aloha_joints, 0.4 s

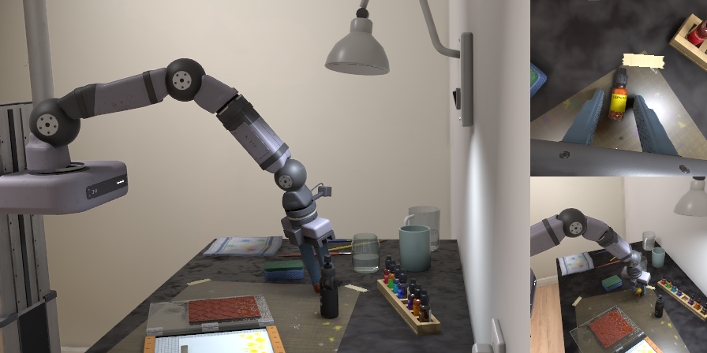R joints -14 68 74 24 26 123, 601 190 19, 19 24 -95, 77 -64 -1, 45. Torso joints 860. Camera 958 -1410 524, -29 95 -15, 96 28 -5
[-0.250, 1.185, 1.284, 0.427, 0.460, 2.154, 0.36, 0.860]

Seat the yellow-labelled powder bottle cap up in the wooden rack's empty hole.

[-0.250, 1.191, 1.279, 0.428, 0.459, 2.153, 0.14, 0.860]
